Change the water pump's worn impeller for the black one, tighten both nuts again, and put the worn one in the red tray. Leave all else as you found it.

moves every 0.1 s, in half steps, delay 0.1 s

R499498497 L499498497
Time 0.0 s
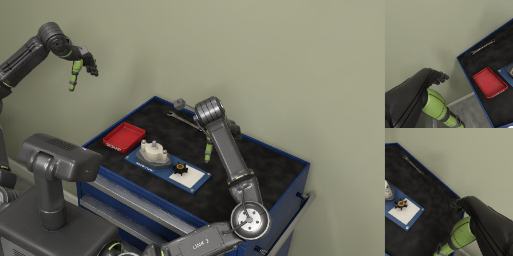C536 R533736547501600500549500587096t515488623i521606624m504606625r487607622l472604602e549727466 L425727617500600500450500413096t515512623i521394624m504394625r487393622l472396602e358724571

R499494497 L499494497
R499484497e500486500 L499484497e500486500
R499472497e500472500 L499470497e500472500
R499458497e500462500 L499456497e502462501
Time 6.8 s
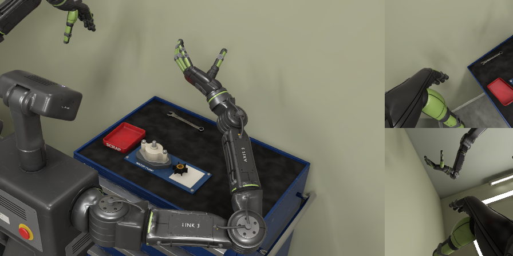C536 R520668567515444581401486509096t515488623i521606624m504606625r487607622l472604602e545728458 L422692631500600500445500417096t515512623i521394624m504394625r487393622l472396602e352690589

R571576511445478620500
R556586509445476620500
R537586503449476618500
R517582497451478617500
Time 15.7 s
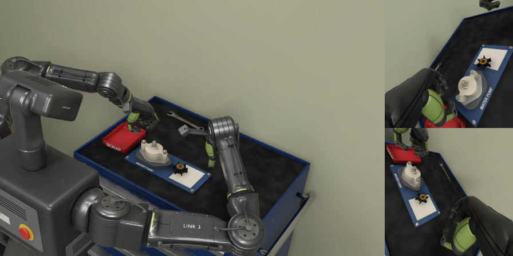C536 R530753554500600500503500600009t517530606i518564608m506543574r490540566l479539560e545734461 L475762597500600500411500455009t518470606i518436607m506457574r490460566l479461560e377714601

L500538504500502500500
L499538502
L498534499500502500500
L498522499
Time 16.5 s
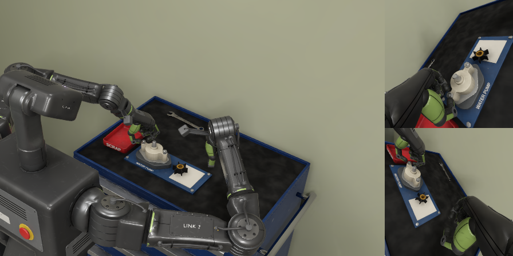C536 R530753554500600500503500600009t517530606i518564608m506543574r490540566l479539560e545734461 L476774598500600500410500457006t518468606i518438608m506457574r490460566l479461560e378720602

Li500504500
L496498500500496500500t500502500i499500500
L496498500500472500500t500500498i500503498m500500499r500500499l500500499
L496498500500446500500t500498498i501505498m500500498r500500498l500500498
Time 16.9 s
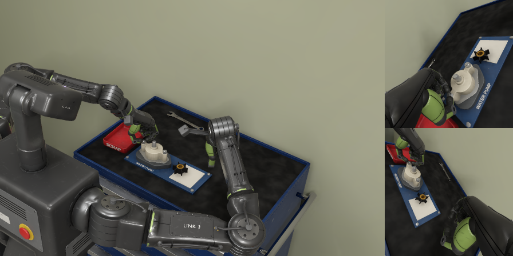C536 R530753554500600500503500600009t517530606i518564608m506543574r490540566l479539560e545734461 L476774598500600500412500453003t518466606i518441608m506457574r490460566l479461560e378720602

L496498498500426500500m500500497r500500497
L495498497502414501500t500497499i501505498m500500497l500499498e565484488
L495498497502410501500t500495498i501506497r500499498l500499498
L495500497500412500500t500494498i501507497m500500498r500499498
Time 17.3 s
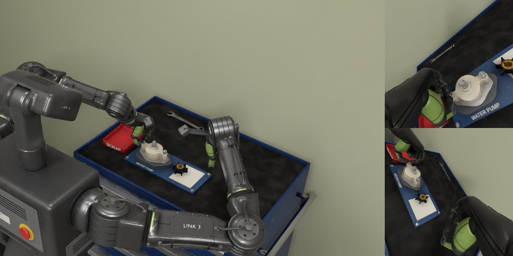C536 R530753554500600500503500600009t517530606i518564608m506543574r490540566l479539560e545734461 L476774598500600500451500413002t518466605i519442608m506457571r490460564l478461558e388718600

L495500497500410500500r500499498l501500498
L497500496500410500500t500493497i501508496m500500498e579488469
L497500496499410502500t501492497i502509496r500500498e578472461
L497500496501418503500t500494497i501507497r500500499e568466459
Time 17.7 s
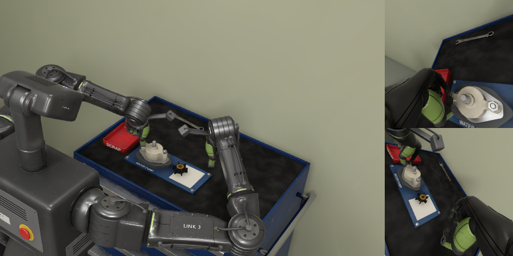C536 R530753554500600500503500600009t517530606i518564608m506543574r490540566l479539560e545734461 L475774597501600499517499401002t518466606i518442608m506456569r490459562l479460556e404717595

L496500498502450501500t500498499i500502499m500500501
Lt500501500i500499500r500500501l500500501
R495496502 Lt500504501i500496499
Lt500504501i500496500
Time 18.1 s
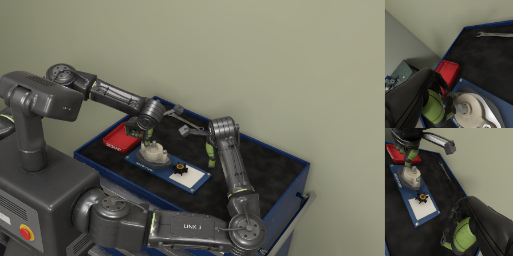C536 R530753554500600500503500600009t517530606i518564608m506543574r490540566l479539560e545734461 L475774597500600500546500411002t518466606i519442608m506457570r490459561l479460556e413713590

Lt500503500
Li499498500m500500502r500500502l500500501
Lm500500503l500500502
Lm500500503r500500502
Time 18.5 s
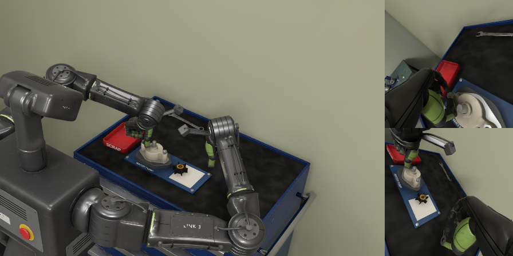C536 R530753554500600500503500600009t517530606i518564608m506543574r490540566l479539560e545734461 L475774597500600500545500411008t518470606i518438608m506457571r490459563l478460557e413713590

L497496501500526500500m500500502r500500502l500500502e486488506
L497498501498574499500m500500502
L497498501498604499500e422484534
L497498501498614499500r500500501l501501501
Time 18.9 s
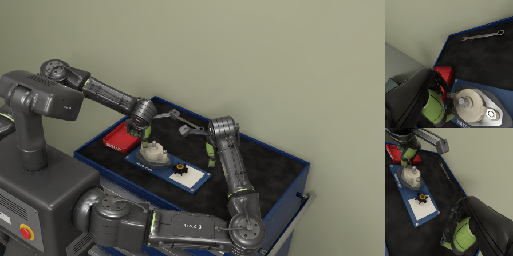C536 R530753554500600500503500600009t517530606i518564608m506543574r490540566l479539560e545734461 L476774597500600499511499401008t518470606i518437608m506457574r490459565l478460559e408711593

L497496501499616497500e403500531
L500498500499616497500
L500498500501610498500e419508517
L500498500499594497500
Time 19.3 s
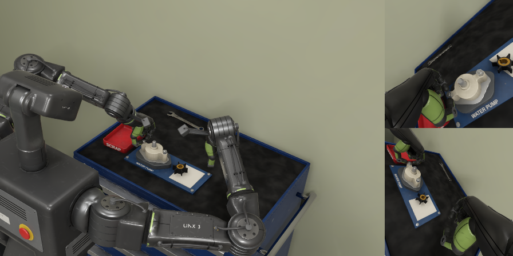C536 R530753554500600500503500600009t517530606i518564608m506543574r490540566l479539560e545734461 L476774597499600500431499428008t518470606i518437608m506457574r490459566l479461560e388711599

L500496500499582497500t500499500i500501500e459508506
L500496500499578497500t500495500i501505500
L500496500499574497500
L500498500498570499500
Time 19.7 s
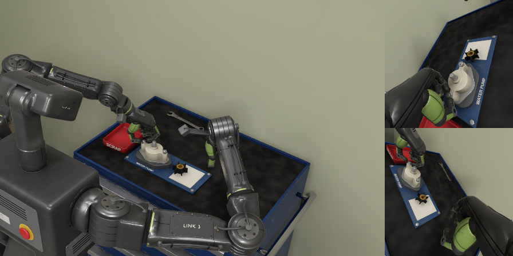C536 R530753554500600500503500600009t517530606i518564608m506543574r490540566l479539560e545734461 L476774597500600500402500482004t518467606i518439608m506457574r490459566l479461560e377712601

L499496497500560500500i499500500e508552506
L499498497501534498500t500499499i500504498m500500499l500500499
L498500499501500498500t500499498m500500498r500500498l500499498
L496498500500462500500t500497498i501506498m500500497r500500497l500500498
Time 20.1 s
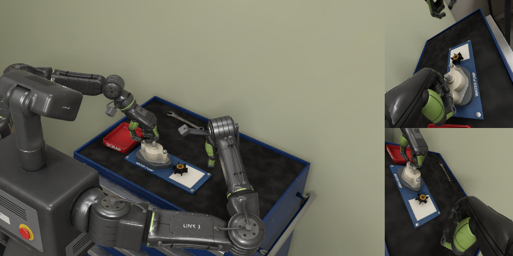C536 R530753554500600500503500600009t517530606i518564608m506543574r490540566l479539560e545734461 L476774598500600500401500515002t518466606i518442607m507457574r490459566l479461559e377721602

L496498500501436503500t500495498i501506498m500500497l500500497
L496500500502426501500t500495498i501507497m500500497r500500497l500500498e508454493
L493500501500422500500t501493497m500500497r500500497l501499498
L493500501500420500500i502508496m500500497l501499498
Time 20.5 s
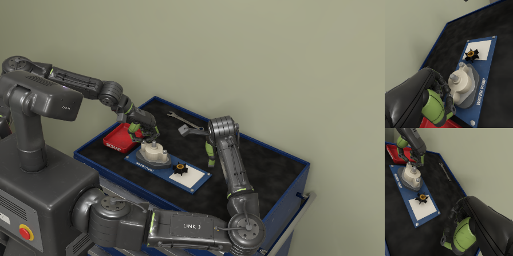C536 R530753554500600500503500600009t517530606i518564608m506543574r490540566l479539560e545734461 L476774597500600500405500469002t518466606i518442608m507457570r490459562l479461556e377714601

L493502501500414500500t501492496i502509495m500500497r500500497l501499498
L492502498500400500500t501493497m500500497l500500498e571480485
L492502498499388502500t500494497i501508496m500500497r500500497l500500498e591480477
L492502498501384503500m500500497l500500498e600492471
